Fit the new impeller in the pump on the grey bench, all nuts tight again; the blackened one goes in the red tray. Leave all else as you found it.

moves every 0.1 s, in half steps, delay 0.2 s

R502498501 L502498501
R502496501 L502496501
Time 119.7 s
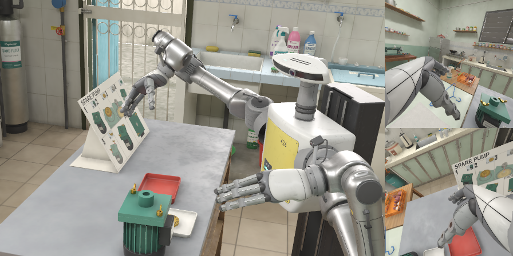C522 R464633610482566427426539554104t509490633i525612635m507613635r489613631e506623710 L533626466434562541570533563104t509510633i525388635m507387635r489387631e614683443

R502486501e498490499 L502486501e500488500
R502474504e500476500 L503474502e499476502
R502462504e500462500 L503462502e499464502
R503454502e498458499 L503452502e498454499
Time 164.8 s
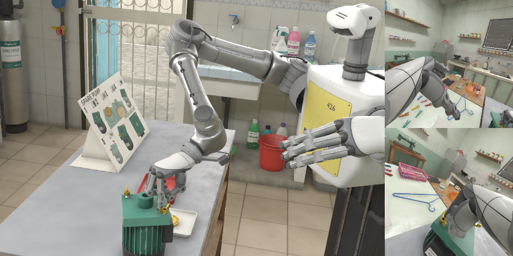C522 R489660506477594475418468453000t522547587i519550634m507547581r489544571e501571600 L555583431433562541569532564104t509510633i525388635m507387635r489387631e636639409

R506462504498536484500i499503501
R508472502500554478500i500499500
R510480502502564476500i500499500
R512484504504566476500
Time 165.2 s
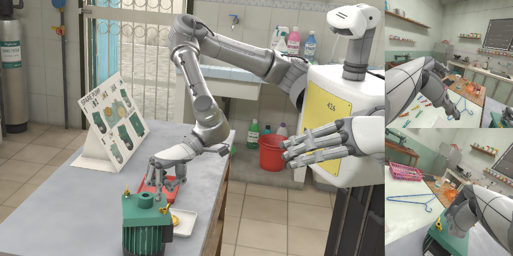C522 R490653507480596478408474470000t522548587i518553635m507547581r489544571e502567596 L555583432433562540569533564104t509510633i525388635m507387635r489387631e636639409

R514484504504566478500
R514484506506568478500
R514486506508568480500
R514486506510568482500
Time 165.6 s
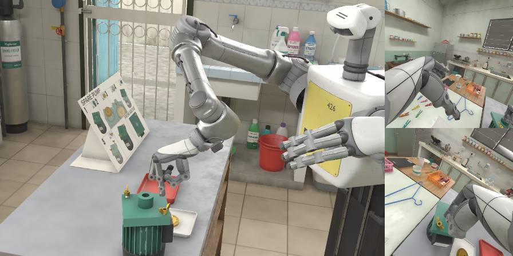C522 R492650507489599488402491516000t522548587i519551634m507547581r489544571e504568585 L555583431433562540569532564104t509510633i525388635m507387635r489387631e636639409

R516484506510568484500
R518484506512564486500e526496438
R512490506508540492500e522488456
R506494504504516498500
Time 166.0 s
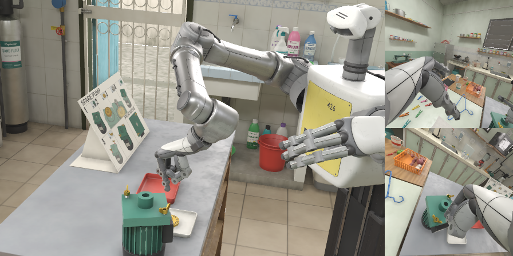C522 R495647508498600497421500561000t522548587i519551634m507547581r489544571e508570574 L555583431433562540569532564104t509510633i525388635m507387635r489387631e636639409

hold
hold
hold
hold
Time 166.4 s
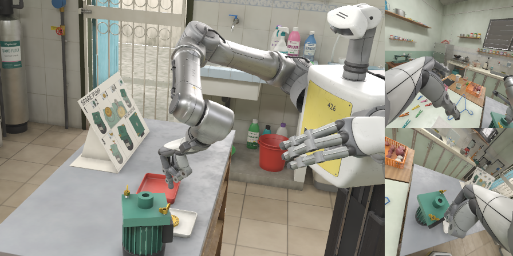C522 R496646509500600500429500570000t522548587i519551634m507547581r489544571e509569572 L555583431433562541569532564104t509510633i525388635m507387635r489387631e636639409

Rt500500502i499504501
R502498502t499499516i498519504
Rt494483540i497540505
Rt488454543i498553500
